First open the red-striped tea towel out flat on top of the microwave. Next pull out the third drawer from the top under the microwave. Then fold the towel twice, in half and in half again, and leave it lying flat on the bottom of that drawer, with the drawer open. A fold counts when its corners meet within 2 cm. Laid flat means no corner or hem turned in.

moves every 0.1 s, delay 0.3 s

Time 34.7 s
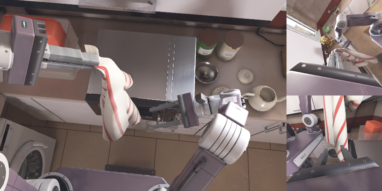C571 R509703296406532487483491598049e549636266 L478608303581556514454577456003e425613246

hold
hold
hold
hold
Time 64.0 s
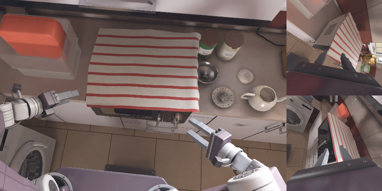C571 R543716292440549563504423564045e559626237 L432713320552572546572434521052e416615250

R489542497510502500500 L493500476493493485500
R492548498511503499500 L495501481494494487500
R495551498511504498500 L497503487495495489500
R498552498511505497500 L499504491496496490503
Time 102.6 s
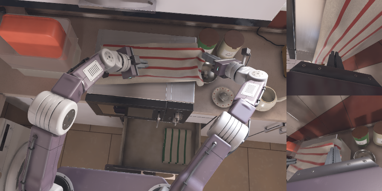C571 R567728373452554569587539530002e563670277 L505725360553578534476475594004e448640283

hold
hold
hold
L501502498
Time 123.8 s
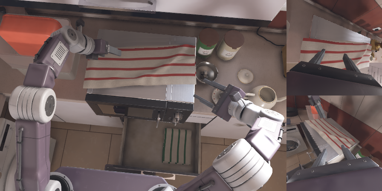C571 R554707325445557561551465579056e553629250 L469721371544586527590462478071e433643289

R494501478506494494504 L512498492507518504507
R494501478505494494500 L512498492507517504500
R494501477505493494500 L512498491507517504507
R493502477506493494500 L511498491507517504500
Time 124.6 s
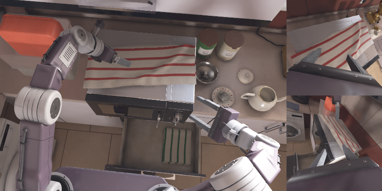C571 R548708307445556562528443577064e549623240 L478719366545587521568482429100e436643289

R498501489503497497500 L516516495504517505500
R500501494 L517523497503516506500
R501501497 L516525499502515506500
L513520499501511505500
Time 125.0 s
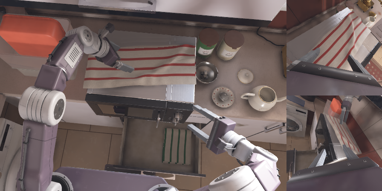C571 R545708299445556562517435574067e548621237 L483720363545587518548493412110e439644289

R501500498500499500500 L509514498501508503500
L505507497
hold
R501500498
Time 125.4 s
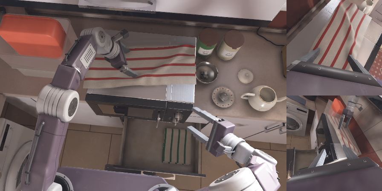C571 R545708298445556562516434573067e548621236 L489730364541591511528499404110e444655294

L500500496
hold
L501500497
hold
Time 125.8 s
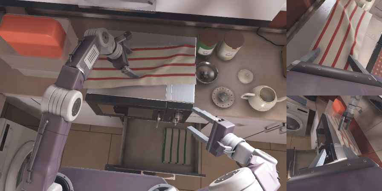C571 R545708298444556562515434573067e548621236 L490732364540591510525500403110e445658295

hold
hold
L500500496
hold
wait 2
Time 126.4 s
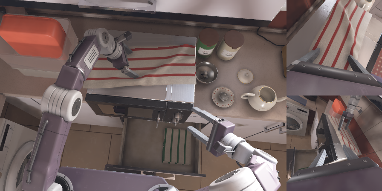C571 R545708298444556562515434573067e548621236 L490732364540591510525500403110e445657295

L500501497
L500503497501501500500
L500504497
L501503497
L501504496
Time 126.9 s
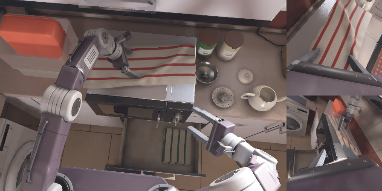C571 R545708298444556562515434573067e548621236 L490732363540591510525500403110e445657295

L501504496
L501500497
L501500497
hold
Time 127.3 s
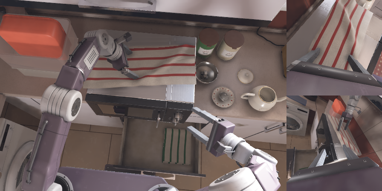C571 R545708298444556562515434573067e548621236 L490733363541591510524500403110e445657295

hold
hold
hold
hold
L501501497500497501500
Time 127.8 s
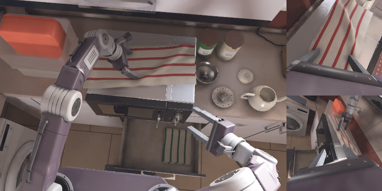C571 R545708298444556562515434573067e548621236 L490733363540591510524500403110e445658295

L502503497500493501500
L503504496499489502500
L504504496498486503500
L505504497498483504500
L506504497498482504500
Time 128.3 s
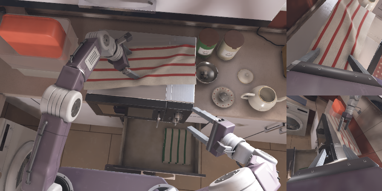C571 R545708298444556562515434573067e548621236 L490733363539591513530500405110e446656294

L505504497497482504500
L504504497497481504500
L503503497497481503500
L502503497498481502500
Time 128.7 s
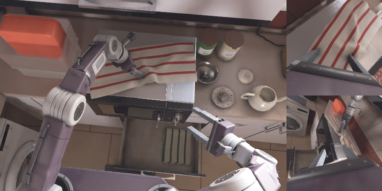C571 R545708298444556562515434573067e548621236 L492733363532593518549500413110e449653292

L500503498498481501500
L499503498498481501500
L498503498499481501500
L497503497499481501500
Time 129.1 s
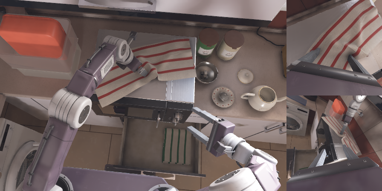C571 R545708298444556562515434573067e548621236 L493734363521595523573500432110e453654290

L497503498499481500500
L497503499500481500500
L495502499500480500500
L493503498500480500500
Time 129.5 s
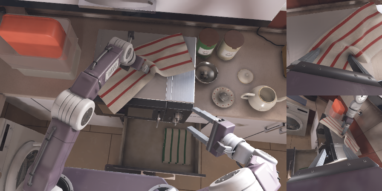C571 R545708298444556562515434573067e548621236 L492734364513596526589500454110e455653289

L493503499500481500500
L492503499501481500500
L492503499501482500500
L493502498501483500500
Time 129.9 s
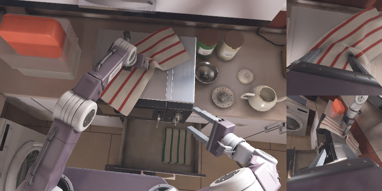C571 R545708298444556562515434573067e548621236 L489734364506595530598500481110e456653288

L495502499501487500500
L496503499500491500500
L498503498500494500500
hold
